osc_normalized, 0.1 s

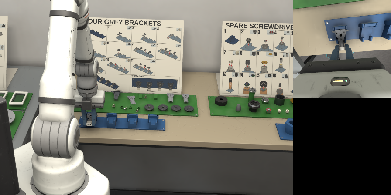R 358 229 34, 0 0 -100, 67 -74 0, 20. Base. Camera -545 -913 1024, 62 59 -52, 70 -71 2

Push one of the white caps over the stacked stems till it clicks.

[0.006, 0.007, 0.000, 0.000, 0.000, 0.000, 0.82, 0.000, 0.000, 0.000]
